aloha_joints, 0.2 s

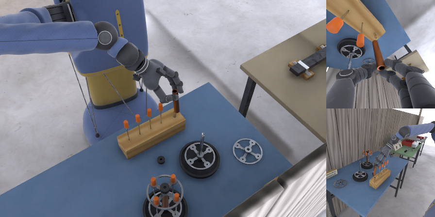R joints 129 31 -104 120 -41 17 52, 648 127 240, 18 59 -79, -81 55 23, 9, tips 0 -20 176, 15 18 178, -15 6 177. Torso joints 495. Base. Camera 1383 -193 1214, -56 20 -80, 36 93 -1
[2.252, 0.547, -1.810, 2.094, -0.720, 0.292, 0.916, 0.06, 0.000, -0.020, 0.176, 0.015, 0.018, 0.178, -0.015, 0.006, 0.177, 0.495, 0.000, 0.000, 0.000]

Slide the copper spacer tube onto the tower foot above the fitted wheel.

[2.265, 0.516, -1.808, 2.030, -0.755, 0.288, 0.981, 0.00, 0.000, -0.014, 0.174, 0.015, 0.010, 0.175, -0.015, 0.005, 0.176, 0.496, 0.000, 0.000, 0.000]
